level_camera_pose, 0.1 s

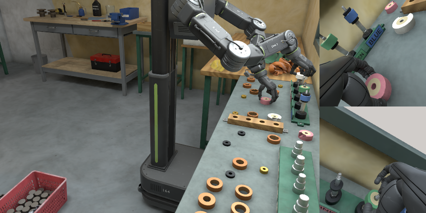R 654 405 1162, 12 97 20, 87 -1 -49, 26, tips 13 13 90, 13 66 92, 5 37 62, -8 34 55, -18 33 50. L 528 542 1203, 0 100 0, -73 0 69, 42, tips 13 -12 104, 20 -67 105, 5 -67 105, -8 -33 49, -18 -33 45. Base. Camera 563, 0 43 90, 100 0 0
R664601540512597520587499451026t500500500i500500500m500500500r500500500l500500500 L632635551500600500427500569042t500500500i500500500m500500500r500500500l500500500 B500500500

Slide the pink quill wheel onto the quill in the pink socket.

R651603526513597518582500442025r500501500 L636628551500600500426500567028t501482497i499509499m500509498r500499499l500499499
